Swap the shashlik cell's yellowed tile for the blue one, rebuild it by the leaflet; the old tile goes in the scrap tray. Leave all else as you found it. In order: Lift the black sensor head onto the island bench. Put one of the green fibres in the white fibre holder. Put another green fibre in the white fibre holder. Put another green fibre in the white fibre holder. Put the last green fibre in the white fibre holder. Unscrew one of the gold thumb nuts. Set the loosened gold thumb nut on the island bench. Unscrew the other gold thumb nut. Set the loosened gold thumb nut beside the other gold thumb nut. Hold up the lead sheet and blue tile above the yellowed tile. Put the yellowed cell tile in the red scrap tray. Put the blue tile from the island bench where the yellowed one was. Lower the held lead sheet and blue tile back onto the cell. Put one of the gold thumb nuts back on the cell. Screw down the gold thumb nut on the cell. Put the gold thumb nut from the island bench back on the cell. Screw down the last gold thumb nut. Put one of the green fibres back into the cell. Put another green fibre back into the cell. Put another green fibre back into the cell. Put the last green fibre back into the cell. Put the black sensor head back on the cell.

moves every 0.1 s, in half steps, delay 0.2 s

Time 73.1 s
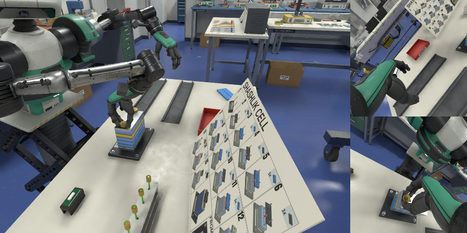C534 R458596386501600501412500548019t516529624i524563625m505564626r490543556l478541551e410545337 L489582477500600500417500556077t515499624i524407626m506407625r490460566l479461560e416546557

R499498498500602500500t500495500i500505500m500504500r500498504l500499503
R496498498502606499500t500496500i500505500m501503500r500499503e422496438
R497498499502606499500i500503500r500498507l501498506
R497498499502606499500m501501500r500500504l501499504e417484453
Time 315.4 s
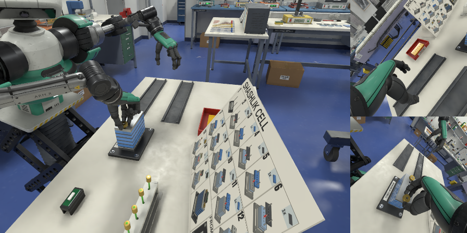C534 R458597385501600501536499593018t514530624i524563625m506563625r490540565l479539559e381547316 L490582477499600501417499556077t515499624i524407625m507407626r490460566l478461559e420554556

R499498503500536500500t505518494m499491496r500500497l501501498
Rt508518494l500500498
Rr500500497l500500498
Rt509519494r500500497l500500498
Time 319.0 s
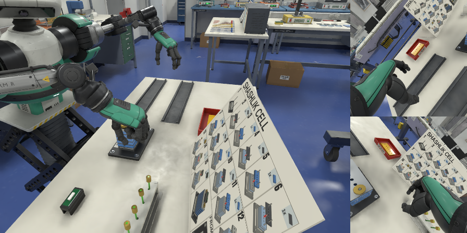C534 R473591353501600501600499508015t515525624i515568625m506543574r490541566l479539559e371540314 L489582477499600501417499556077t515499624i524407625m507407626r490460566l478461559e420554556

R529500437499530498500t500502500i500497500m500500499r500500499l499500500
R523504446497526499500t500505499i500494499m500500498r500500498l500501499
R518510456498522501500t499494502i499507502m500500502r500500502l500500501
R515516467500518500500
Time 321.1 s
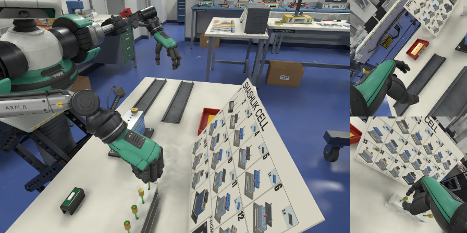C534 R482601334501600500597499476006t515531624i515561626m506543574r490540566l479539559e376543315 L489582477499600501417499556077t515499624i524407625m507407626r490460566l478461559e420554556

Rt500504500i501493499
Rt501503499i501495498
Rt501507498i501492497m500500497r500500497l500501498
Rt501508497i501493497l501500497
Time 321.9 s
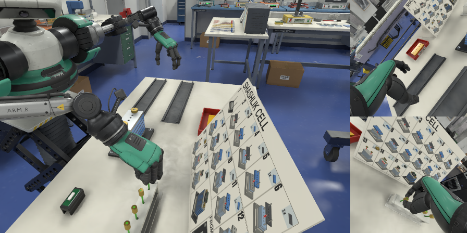C534 R482601334501600500597499476001t515533624i516556626m506543571r490540563l479540556e376543315 L489582477499600501417499556077t515499624i524407625m507407626r490460566l478461559e420554556

hold
R500494500m500500497r500501497l500501498e501490502
R498488501
R500474500
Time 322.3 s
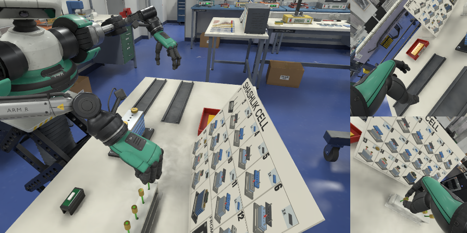C534 R482601334501600500597499476001t515533625i516556626m506543567r490541559l479540554e376543315 L489582477499600501417499556077t515499624i524407625m507407626r490460566l478461559e420554556

R500464500m500501498r499501499l500501499
R500448500
R499440503
R495444510
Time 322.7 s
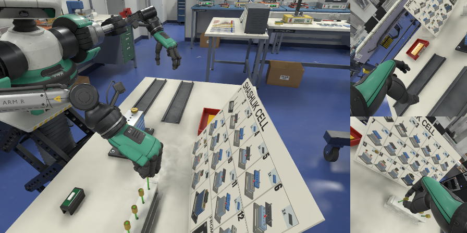C534 R482594335501600500597499477002t515533625i516556626m506544565r490542558l478541552e376541315 L489582477499600501417499556077t515499624i524407625m507407626r490460566l478461559e420554556

R489452523
R479458553
R468458581e497472507
R462458594e501470509
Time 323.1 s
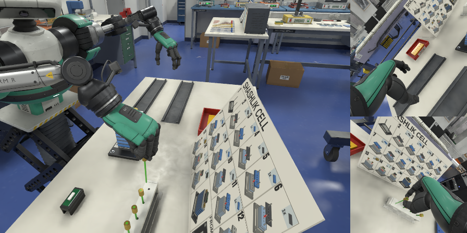C534 R480583340501600501597499476002t515533625i516556626m506544564r490542558l478542552e375538316 L489582477499600501417499556077t515499624i524407625m507407626r490460566l478461559e420554556

R460458595e506466513
R461462597
R461464597
R461474597
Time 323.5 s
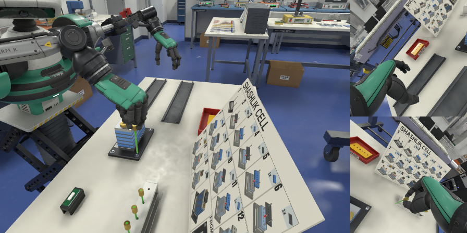C534 R471575360501600500597499476002t515533625i516556626m506544564r490542558l478542552e375531318 L489582477499600501417499556077t515499624i524407625m507407626r490460566l478461559e420554556

R462482594
R465490585
R470496573e524472523
R476500557
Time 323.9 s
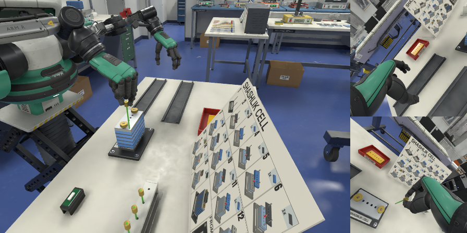C534 R464571379501600500597499477002t515533625i516556626m506544564r490542558l478542552e380526322 L489582477499600501417499556077t515499624i524407625m507407626r490460566l478461559e420554556

R481502545
R485502533501500502500
R492500521
R497500511
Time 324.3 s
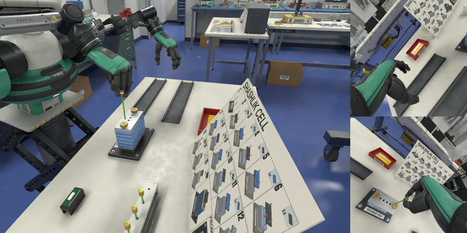C534 R459571389501600501597499477002t515533625i516556626m506544564r490542558l478542552e384522325 L489582477499600501417499556077t515499624i524407625m507407626r490460566l478461559e420554556

hold
hold
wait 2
Rt502508498l501499500
hold
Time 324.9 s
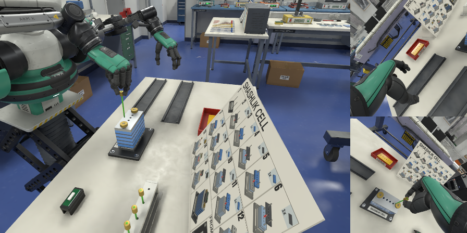C534 R459571391500600501597500477002t515533625i516556626m506544564r490542558l478542552e384521326 L489582477499600501417499556077t515499624i524407625m507407626r490460566l478461559e420554556

hold
hold
Rt500508498
hold
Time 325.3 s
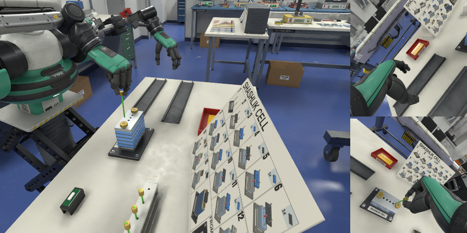C534 R459571391500600501597500477002t516533625i516556626m506544564r490542558l479541552e384521326 L489582477499600501417499556077t515499624i524407625m507407626r490460566l478461559e420554556

hold
hold
hold
R500512500501500497500
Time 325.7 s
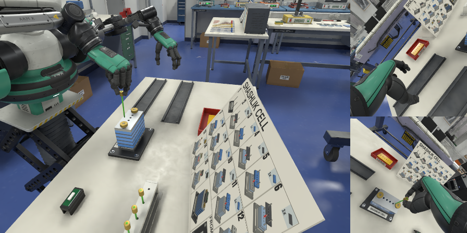C534 R459571391500600501597500477002t515533625i516556626m506544564r490542558l479541552e384521326 L489582477499600501417499556077t515499624i524407625m507407626r490460566l478461559e420554556

R500524500501500494500
R500526500501500494500
R499518498
R500514500
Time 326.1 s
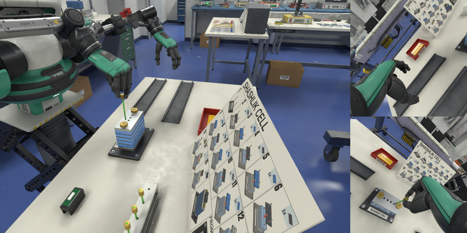C534 R459575391503600501597497477002t515533625i516556626m506544564r490542558l479541552e384523325 L489582477499600501417499556077t515499624i524407625m507407626r490460566l478461559e420554556

R500512500
R500508500
hold
hold
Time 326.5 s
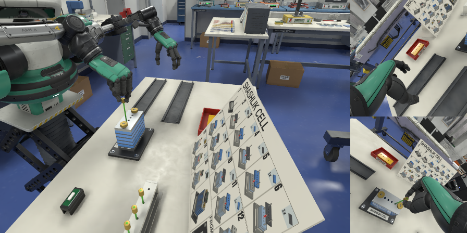C534 R459577391504600501597497477002t515533625i516556626m506544564r490542558l479541552e385524325 L489582477499600501417499556077t515499624i524407625m507407626r490460566l478461559e420554556

hold
R500516500
R500534500e507504503
R500544500
R498544501
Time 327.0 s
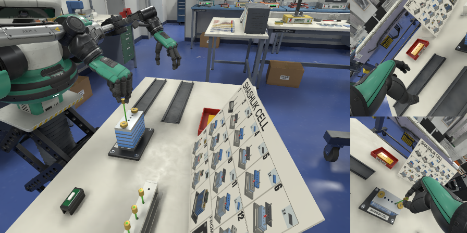C534 R459580391503600501597497476002t515533625i516556626m506544564r490542558l479541552e385525325 L489582477500600501417499556077t515499624i524407625m507407626r490460566l478461559e420554556

R498546501
R500546500
R500540500
R500534500
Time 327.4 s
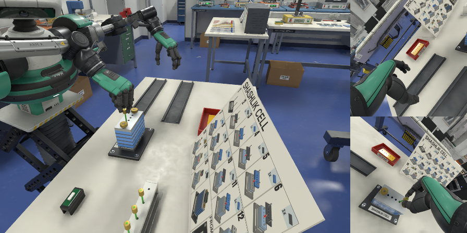C534 R459589391503600501597497476002t515533625i516556626m506544564r490542558l479541552e388528324 L489582477499600501417499556077t515499624i524407625m507407626r490460566l478461559e420554556

R500524500
R500512500
R498504501
hold
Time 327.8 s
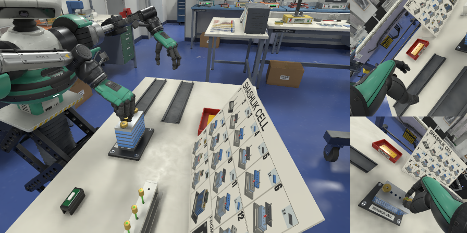C534 R460596391503600501597497476002t515533625i516556626m506544564r490542558l479541552e389531324 L489582477499600501417499556077t515499624i524407625m507407626r490460566l478461559e420554556

hold
hold
Rt500504499i501496499
Rt500499500i500499500
Ri500501500
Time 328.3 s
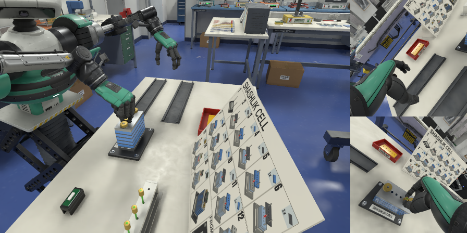C534 R459596391503600501597497476002t515533625i516556626m506544564r490542558l479541552e389531324 L489582477499600501417499556077t515499624i524407625m507407626r490460566l478461559e420554556

Rt500498500i500501500
Rt500498500i500502500
Rt500497500i499503500
Rt500493500i499510499m500500502r500499502l500499502
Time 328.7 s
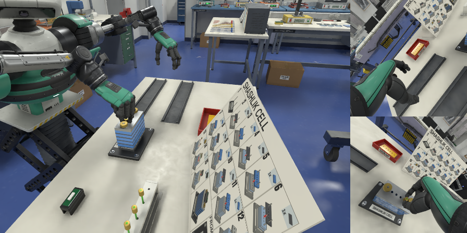C534 R459596391503600501597497476005t515531625i516558627m506544564r490542558l479541552e389531324 L489582477499600501417499556077t515499624i524407625m507407626r490460566l478461559e420554556

Ri499510499m500500504r501497503l500499503
Rt500497499r500499506
Rr500500505
Rt500501500m500498505l500500502
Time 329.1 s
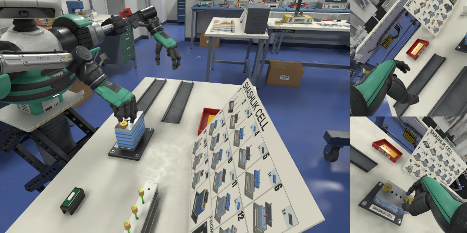C534 R459596391504600501597497476016t515525625i515567626m507544568r490540561l478540555e389531324 L489582477499600501417499556077t515499624i524407625m507407626r490460566l478461559e420554556

Rr500500502
R500494500m500500505r500500502
R500486500m500500502l501500502
R502478492m500501502
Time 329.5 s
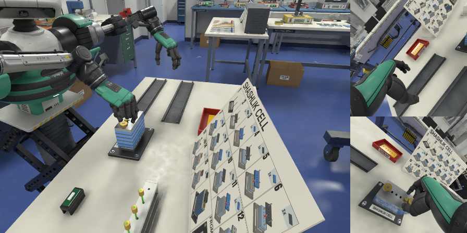C534 R459596391503600501597497476015t515526625i515569626m507543573r490540565l478540557e389531324 L489582477499600501417499556077t515499624i524407625m507407626r490460566l478461559e420554556

R505472481i500499500e481488495
R512476455l500500501
R523488423
R530498397
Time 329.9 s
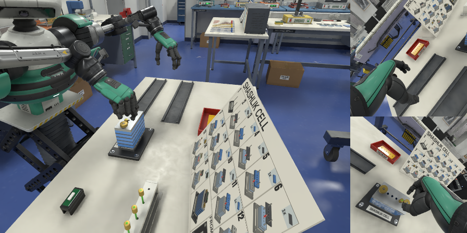C534 R461591386504600501597497476015t515526625i515568626m507543574r490540566l479540558e385529322 L490582477500600501417499556077t515499624i524407625m507407626r490460566l478461559e420554556

R532500389499500503500
R531500387e455518481
R532500389
R533498390
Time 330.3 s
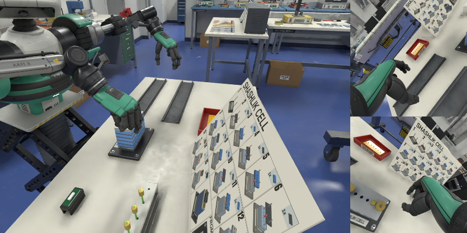C534 R467591364502600501597498476015t515526625i515568626m507543574r490540566l478540559e375535317 L489582477499600501417499556077t515499624i524407625m507407626r490460566l478461559e420554556

R532498389498500501500
R530500392
R529500402
R524506417500502500500e502506499
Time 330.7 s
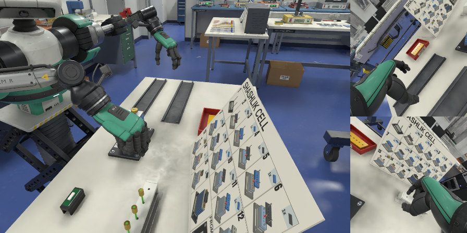C534 R474591341501600501597499477015t515526625i515568626m507543574r490540566l478540559e370538314 L489582477500600501417499556077t515499624i524407625m507407626r490460566l478461559e420554556

R521512431e506500501
R515518451e507506500
R508522474498500501500e506512499
R504520491e502508499
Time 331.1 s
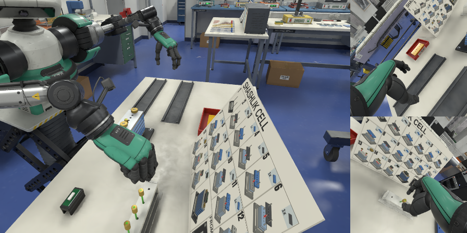C534 R479594325501600501597499476015t515526625i515568626m507543574r490540566l478540559e371540314 L489582477499600501417499556077t515499624i524407625m507407626r490460566l478461559e420554556

R501514497e500500500
R497510499
hold
hold
